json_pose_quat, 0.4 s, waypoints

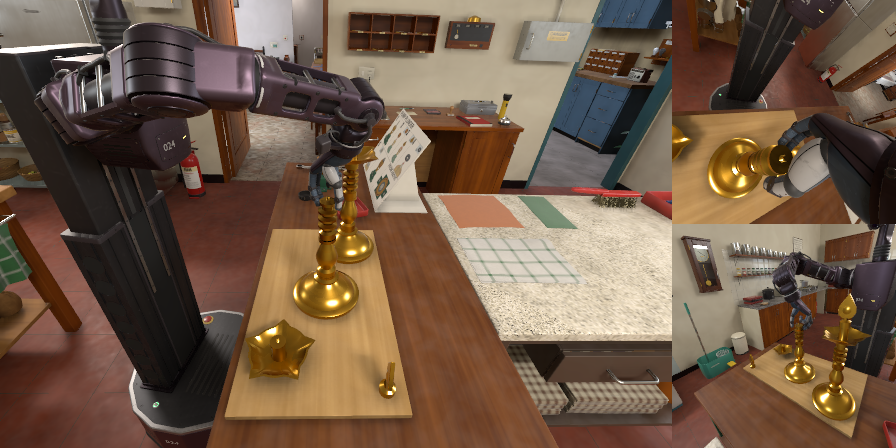R 507 -121 1089, 18 -16 -97, -74 62 -24, 41, tips 13 12 105, 20 66 105, 5 67 105, -8 34 55, -18 33 50. Base. Camera 591 -657 1395, -10 83 -55, 99 15 3
{"arm": {"position": [0.507, -0.121, 1.089], "rotation": [0.048, -0.420, 0.900, -0.109], "gripper": 0.041, "thumb": [0.013, 0.012, 0.105], "index": [0.020, 0.066, 0.105], "middle": [0.005, 0.067, 0.105], "ring": [-0.008, 0.034, 0.055], "little": [-0.018, 0.033, 0.050]}, "base": [0.000, 0.000, 0.000]}

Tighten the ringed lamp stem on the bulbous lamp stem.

{"arm": {"position": [0.507, -0.121, 1.090], "rotation": [0.047, -0.391, 0.912, -0.112], "gripper": 0.015, "thumb": [0.013, 0.023, 0.103], "index": [0.020, 0.059, 0.105], "middle": [0.006, 0.060, 0.105], "little": [-0.018, 0.033, 0.049]}}
